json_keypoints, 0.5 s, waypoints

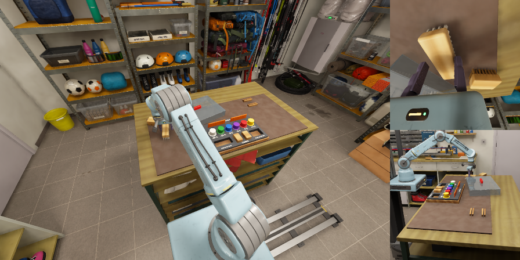R 672 131 52, 0 0 -100, 21 98 0, 54. Base. Camera 17 156 672, 66 -24 -71, -35 -94 0
{"arm": {"points": [671.5, 131.3, 171.6, 664.0, 94.5, 51.7, 679.8, 167.3, 51.5]}, "base": [0.0, 0.0, 0.000]}

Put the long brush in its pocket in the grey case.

{"arm": {"points": [671.3, 131.6, 165.6, 664.4, 94.6, 45.7, 680.3, 167.3, 45.5]}}
